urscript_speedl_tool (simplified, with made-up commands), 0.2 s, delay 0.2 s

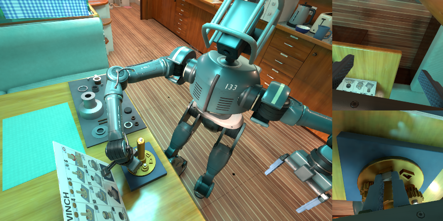R -75 715 404, 20 94 27, -80 0 60, 15. L 407 519 238, -31 94 -13, 39 1 -92, 110. Base. Camera 772, 6 68 73, 100 -9 0

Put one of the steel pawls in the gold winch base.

right: speedl(in_tool([0.002, 0.002, -0.025, 0.00, 0.00, 0.00]), a=5)
right: rq_move(186)
left: speedl(in_tool([0.000, 0.000, 0.000, 0.00, 0.00, 0.00]), a=5)
left: rq_move(0)
set_base([0.000, 0.000, 0.00])
